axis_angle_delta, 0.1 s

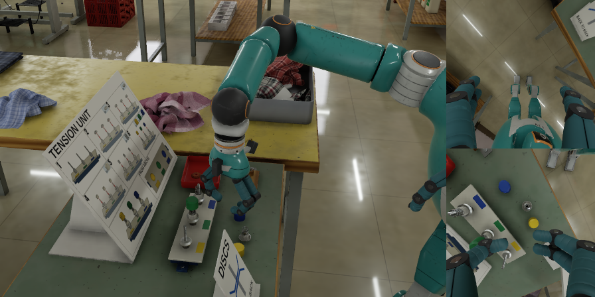R 527 -358 111, 1 -1 -100, -20 98 -1, 35, tips 0 -27 129, 12 26 130, -12 26 130. L 435 63 284, 0 0 -100, 0 -100 0, 126, tips 0 75 145, 12 -74 147, -12 -74 147. Camera 1033 243 734, -54 -66 -52, -77 63 0

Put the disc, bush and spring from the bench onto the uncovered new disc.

right position: -3.4 1.0 -3.1; rotation: 0.62 0.53 0.58 0.9; thumb: 0.0 -0.1 0.0; index: 0.0 0.0 0.0; middle: 0.0 0.1 0.0
left position: 0.0 0.0 0.0; rotation: 0.85 -0.50 0.18 0.1
